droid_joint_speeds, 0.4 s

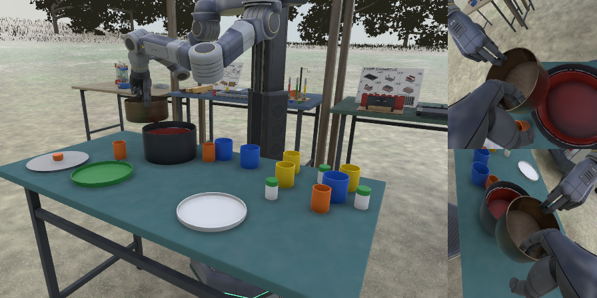R joints 75 52 -75 111 78 -96 -48, 371 -239 216, -3 -15 -99, 24 96 -16, 45, tips 15 19 124, 24 79 126, 6 79 126, -10 40 66, -22 39 60. L joints 19 68 -78 86 85 -78 -42, 425 -27 217, 5 15 -99, 24 96 15, 45, tips 15 -19 124, 24 -79 126, 7 -79 126, -10 -40 66, -21 -39 60. Torso joints 677. Base. Camera 724 1114 426, -46 -83 -32, -88 48 0

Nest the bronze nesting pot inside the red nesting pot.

[-0.28, -0.19, -0.25, 0.50, -0.33, 0.08, 0.73, 0.69, 0.000, 0.000, 0.000, 0.000, -0.010, -0.004, 0.001, -0.006, -0.002, 0.000, 0.000, 0.000, 0.000, 0.000, 0.000, 0.79, -0.14, -0.13, 0.62, 0.03, -0.17, -0.13, 0.70, 0.000, 0.000, 0.000, -0.001, 0.006, -0.001, -0.001, 0.007, -0.002, 0.000, 0.000, 0.000, 0.000, 0.000, 0.000, -0.002, 0.000, 0.000, 0.000]
